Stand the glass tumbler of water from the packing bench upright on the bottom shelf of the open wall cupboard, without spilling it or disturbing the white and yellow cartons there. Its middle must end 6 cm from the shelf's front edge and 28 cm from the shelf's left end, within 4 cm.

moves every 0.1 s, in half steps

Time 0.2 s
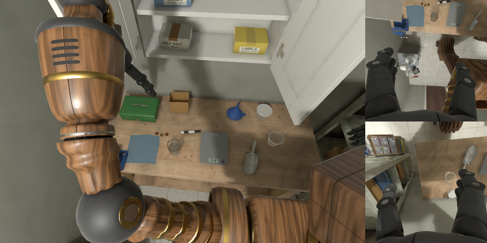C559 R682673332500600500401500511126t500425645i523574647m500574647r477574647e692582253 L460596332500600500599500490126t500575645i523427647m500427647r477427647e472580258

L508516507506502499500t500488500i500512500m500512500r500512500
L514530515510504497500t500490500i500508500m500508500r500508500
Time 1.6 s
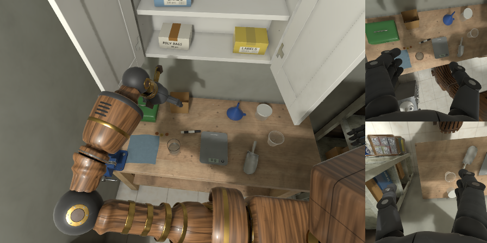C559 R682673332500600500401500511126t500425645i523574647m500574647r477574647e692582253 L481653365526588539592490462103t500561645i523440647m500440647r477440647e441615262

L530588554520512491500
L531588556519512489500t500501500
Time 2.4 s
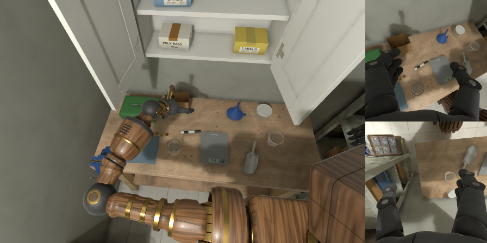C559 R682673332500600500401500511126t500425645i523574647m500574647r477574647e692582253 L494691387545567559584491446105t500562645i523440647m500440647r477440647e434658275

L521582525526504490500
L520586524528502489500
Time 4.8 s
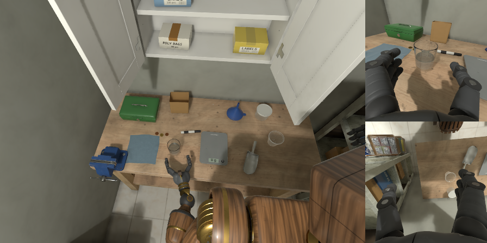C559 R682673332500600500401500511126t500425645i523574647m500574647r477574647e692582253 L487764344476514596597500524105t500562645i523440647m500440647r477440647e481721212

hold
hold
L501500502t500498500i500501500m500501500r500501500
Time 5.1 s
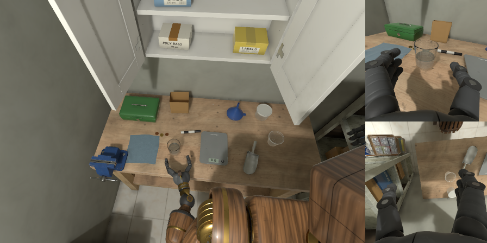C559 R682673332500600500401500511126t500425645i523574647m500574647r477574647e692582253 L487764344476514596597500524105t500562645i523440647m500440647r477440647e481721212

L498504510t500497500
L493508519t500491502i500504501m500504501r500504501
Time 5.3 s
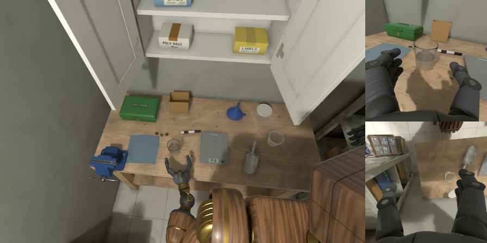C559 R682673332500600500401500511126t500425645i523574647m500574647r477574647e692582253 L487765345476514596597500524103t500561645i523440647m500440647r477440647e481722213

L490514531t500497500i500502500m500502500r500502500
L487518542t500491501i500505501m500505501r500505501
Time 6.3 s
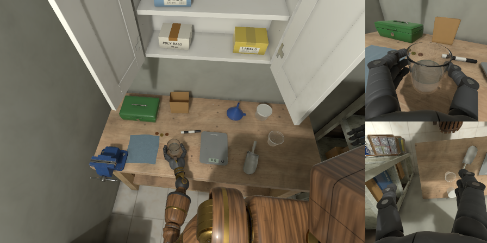C559 R682673332500600500401500511126t500425645i523574647m500574647r477574647e692582253 L480771367477514596597500524075t500549645i523456647m500456647r477456647e482732232

Lt500507500i500512500m500512500r500512500
Li500512500m500512500r500512500
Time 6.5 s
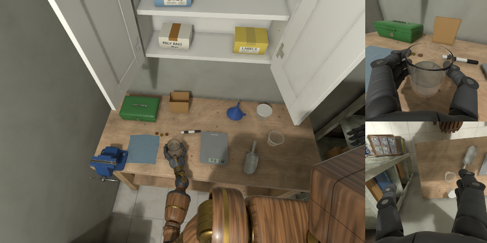C559 R682673332500600500401500511126t500425645i523574647m500574647r477574647e692582253 L480771368477514596597500524070t500549645i523462647m500462647r477462647e482732233

Lt500496500i500501500m500501500r500501500
Lt500478498i500502499m500502499r500502499
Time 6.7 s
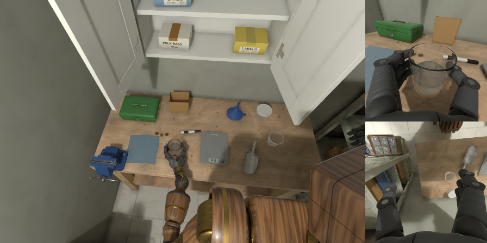C559 R682673332500600500401500511126t500425645i523574647m500574647r477574647e692582253 L480771368477514596597500524070t500554645i523466647m500466647r477466647e482732233

Lt500465495i500507498m500507498r500507498
Lt500466494i500511498m500511498r500511498
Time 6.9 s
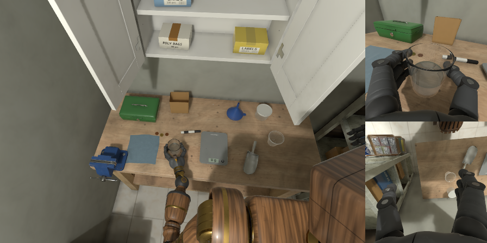C559 R682673332500600500401500511126t500425645i523574647m500574647r477574647e692582253 L480771368477514596597500524066t500546645i523462647m500462647r477462647e482732233

Lt500468494i500519497m500519497r500519497
hold
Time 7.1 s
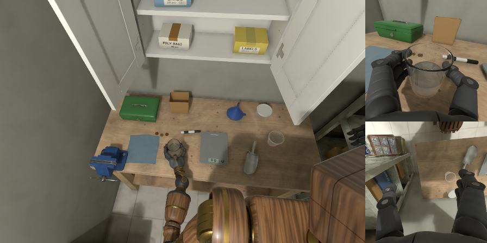C559 R682673332500600500401500511126t500425645i523574647m500574647r477574647e692582253 L480771368477514596597500524065t500545645i523462647m500462647r477462647e482732233

hold
hold
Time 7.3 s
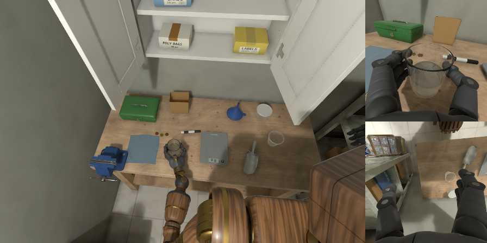C559 R682673332500600500401500511126t500425645i523574647m500574647r477574647e692582253 L480771368477514596597500524065t500546645i523463647m500463647r477463647e482732233

L500492500500502500500
L500484500500506500500
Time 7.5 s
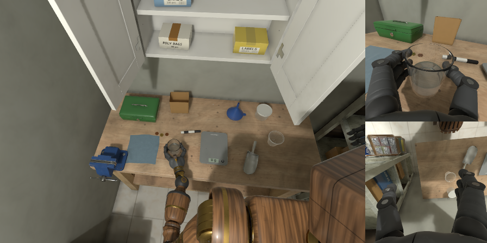C559 R682673332500600500401500511126t500425645i523574647m500574647r477574647e692582253 L480771368477514596597500523065t500546645i523463647m500463647r477463647e482732233

L500474500500510500500
L500468500500512500500
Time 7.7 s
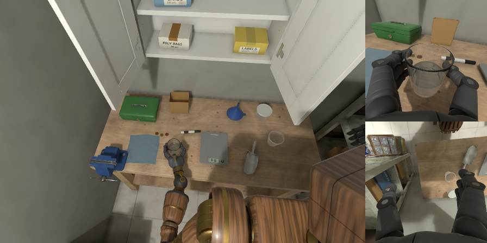C559 R682673332500600500401500511126t500425645i523574647m500574647r477574647e692582253 L480768368481514597598500520065t500546645i523463647m500463647r477463647e478730233

L501456502500516500500
L503448505500522500500
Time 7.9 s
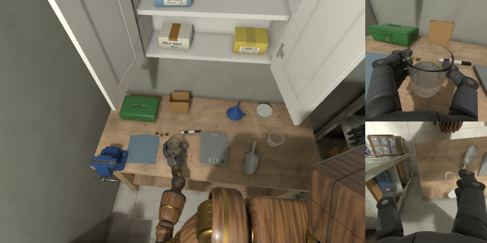C559 R682673332500600500401500511126t500425645i523574647m500574647r477574647e692582253 L480764369486514598599500514065t500546645i523463647m500463647r477463647e472726233

L507442510500526500500
L510434517502528499500
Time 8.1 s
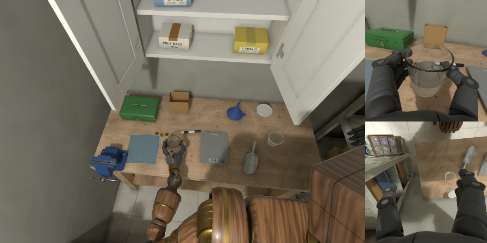C559 R682673332500600500401500511126t500425645i523574647m500574647r477574647e692582253 L481758370496514599600500504065t500546645i523463647m500463647r477463647e463720234

L517426527500530500500
L524422535500532500500
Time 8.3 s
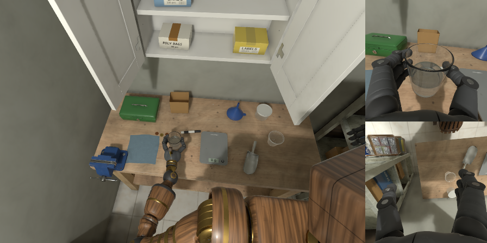C559 R682673332500600500401500511126t500425645i523574647m500574647r477574647e692582253 L483750373507514599600500493065t500546645i523463647m500463647r477463647e454711239

L528418544500534500500
L530414550501534502500
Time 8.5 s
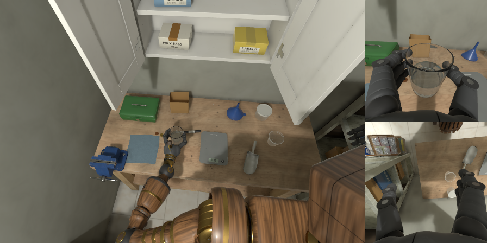C559 R682673332500600500401500511126t500425645i523574647m500574647r477574647e692582253 L486742377520514597598500480065t500546645i523463647m500463647r477463647e446703246

L533412551503530501500
L536412547502526499500
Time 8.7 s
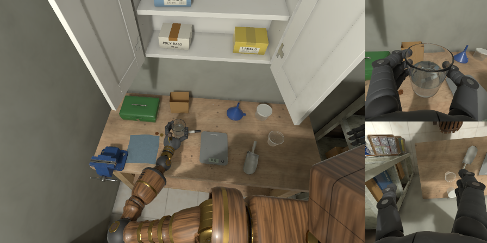C559 R682673332500600500401500511126t500425645i523574647m500574647r477574647e692582253 L490732383531514594595500468065t500546645i523463647m500463647r477463647e442696253

L537410545500524500500
L536408543500520500500
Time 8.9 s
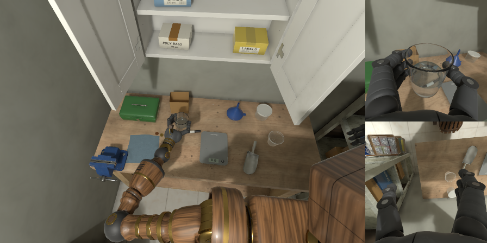C559 R682673332500600500401500511126t500425645i523574647m500574647r477574647e692582253 L494723388540514591592500460065t500546645i523463647m500463647r477463647e440692259

L534408539500516500500
L536406534500514500500
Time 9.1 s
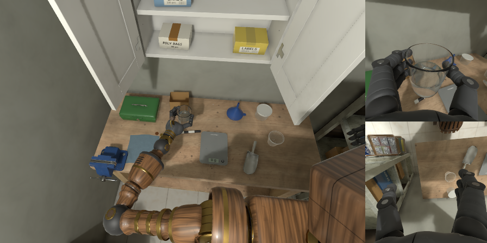C559 R682673332500600500401500511126t500425645i523574647m500574647r477574647e692582253 L498713393546514588589500454065t500546645i523463647m500463647r477463647e439690263

L535404532500510500500
L533404528500504500500
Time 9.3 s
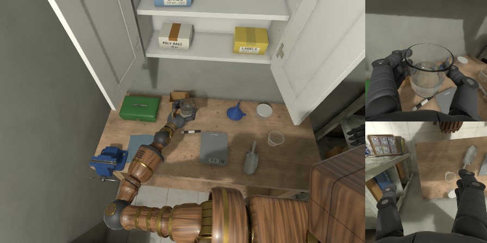C559 R682673332500600500401500511126t500425645i523574647m500574647r477574647e692582253 L502702396550514586586500450065t500546645i523463647m500463647r477463647e439690268

L534402524
L534400519
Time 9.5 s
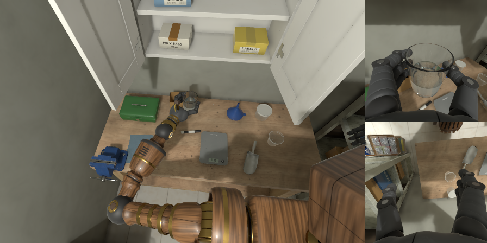C559 R682673332500600500401500511126t500425645i523574647m500574647r477574647e692582253 L506692399550514585586500450065t500546645i523463647m500463647r477463647e441692272

L534398515
L533398513500496500500
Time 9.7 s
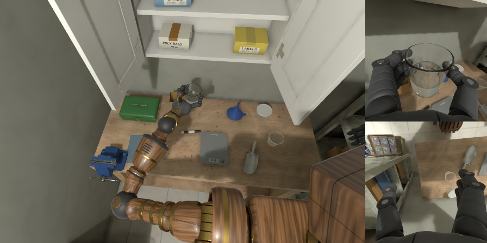C559 R682673332500600500401500511126t500425645i523574647m500574647r477574647e692582253 L509681401550514586586500450065t500546645i523463647m500463647r477463647e443694277

L533398509500494500500
L532398507502492499500
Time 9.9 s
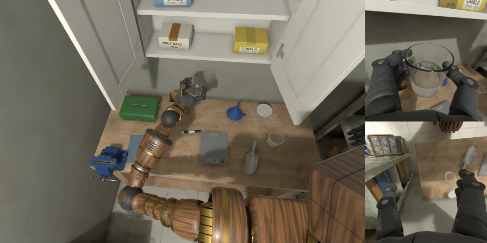C559 R682673332500600500401500511126t500425645i523574647m500574647r477574647e692582253 L513670402548514587588500452065t500546645i523463647m500463647r477463647e447698284

L530398503502492499500
L528398502500490500500
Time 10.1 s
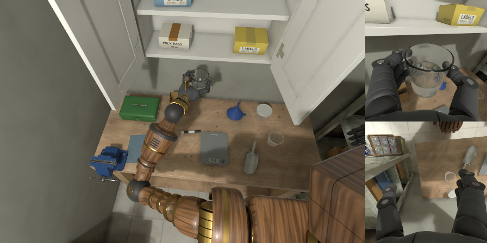C559 R682673332500600500401500511126t500425645i523574647m500574647r477574647e692582253 L516659403545514588589500454065t500546645i523463647m500463647r477463647e454702293

L528402502500490500500
L526410503502492499500
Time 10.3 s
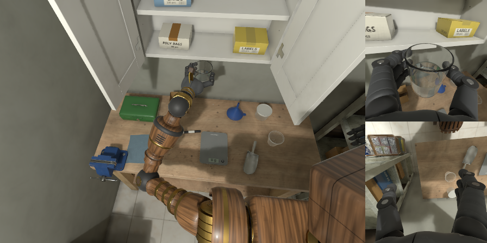C559 R682673332500600500401500511126t500425645i523574647m500574647r477574647e692582253 L519649404542514590591500458065t500546645i523463647m500463647r477463647e462704304

L520420504500492500500
L516432506500494500500
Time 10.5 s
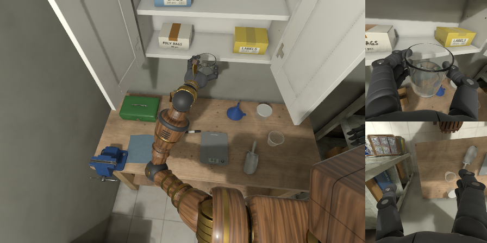C559 R682673332500600500401500511126t500425645i523574647m500574647r477574647e692582253 L521640404539514591592500461065t500546645i523463647m500463647r477463647e470703313

L515444504500494500500
L512454506
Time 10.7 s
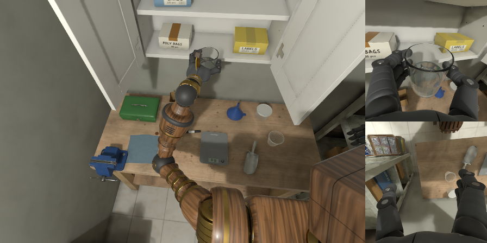C559 R682673332500600500401500511126t500425645i523574647m500574647r477574647e692582253 L523634405537514592593500462065t500546645i523463647m500463647r477463647e477701320

L509464505502498499500
L505476502502498499500
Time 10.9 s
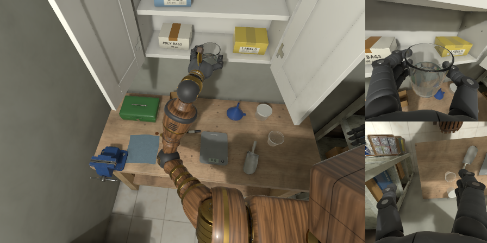C559 R682673332500600500401500511126t500425645i523574647m500574647r477574647e692582253 L524630406537514592593500463065t500546645i523463647m500463647r477463647e481700324

L502486499
hold
